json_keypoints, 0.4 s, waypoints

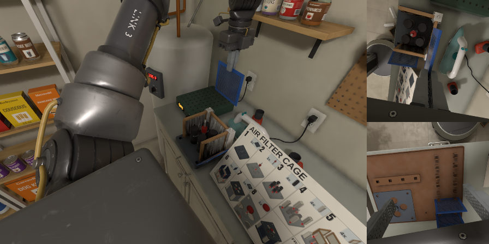R 345 -387 1240, 0 0 -100, 0 100 0, 110. L 576 436 1311, 0 -1 -100, 99 -14 0, 3. Base. Head 54 43. Camera 99 69 1585, 43 59 -69, 81 -59 0
{"right": {"points": [345.5, -386.7, 1359.9, 345.2, -451.9, 1240.0, 345.3, -321.9, 1239.8]}, "left": {"points": [575.7, 436.8, 1431.3, 587.1, 434.3, 1311.3, 564.4, 437.5, 1311.3]}, "base": [0.0, 0.0, 0.000], "head": [0.944, 0.754]}

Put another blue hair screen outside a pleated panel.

{"right": {"points": [343.8, -389.4, 1359.7, 343.5, -454.4, 1239.7, 343.6, -324.4, 1239.7]}, "left": {"points": [577.4, 432.6, 1431.8, 586.5, 430.9, 1311.8, 566.7, 433.7, 1311.9]}, "base": [0.0, 0.0, 0.038], "head": [0.942, 0.755]}
